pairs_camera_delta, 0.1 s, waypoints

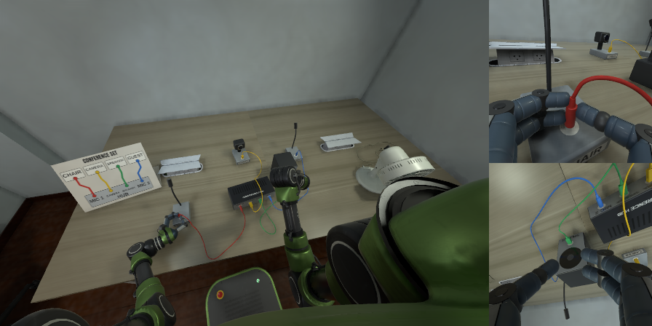R 225 100 770, 9 21 97, -99 -8 11, 26, tips 0 -22 145, 12 21 147, -12 21 147. L -344 275 875, 25 -65 72, 97 20 -16, 6, tips 0 13 128, 12 -8 130, -12 -11 131. Base. Camera 1662, 0 -63 -78

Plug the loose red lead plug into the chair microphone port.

R: position x=+0 y=+0 z=+0 rotation rx=+0.0 ry=+0.0 rz=+0.0 grip=+1 thumb thumb_x=+0 thumb_y=+0 thumb_z=+0 index index_x=+0 index_y=+0 index_z=+0 middle middle_x=+0 middle_y=+0 middle_z=+0 | L: position x=+0 y=+4 z=+5 rotation rx=+0.6 ry=+0.0 rz=-0.1 grip=-6 thumb thumb_x=+0 thumb_y=-7 thumb_z=-4 index index_x=+0 index_y=+6 index_z=-3 middle middle_x=+0 middle_y=+8 middle_z=-4 | base forward=+0 left=+1 turn_left=+0.0
